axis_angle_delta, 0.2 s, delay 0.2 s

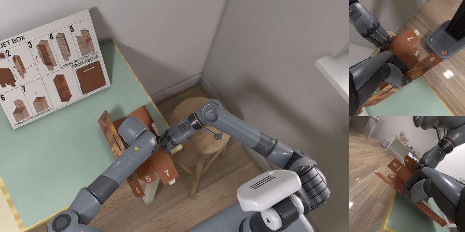R 468 -82 63, 6 33 -94, -2 94 33, 0, tips 19 45 121, 24 57 124, 6 57 124, -13 57 123. L 477 88 101, 2 54 -84, 3 84 54, 0, tips 17 -39 123, 24 -51 124, 6 -52 124, -13 -51 121. Base. Camera 35 371 1482, 33 -33 -88, -50 -85 13

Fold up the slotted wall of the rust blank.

right position: 0.0 0.0 0.0; rotation: 0.79 -0.35 0.50 0.1; thumb: 0.3 1.8 -0.9; index: -0.1 -1.6 -0.7; middle: 0.0 -0.4 -0.2; ring: 0.0 -0.2 -0.1
left position: 0.0 0.7 -2.3; rotation: 1.00 -0.05 -0.01 15.0; gripper: 0.0; thumb: 0.3 -2.1 -0.9; index: -0.1 1.1 -0.5; middle: 0.0 0.5 -0.2; ring: 0.0 0.6 -0.3
base: 0.0 0.0 0.0
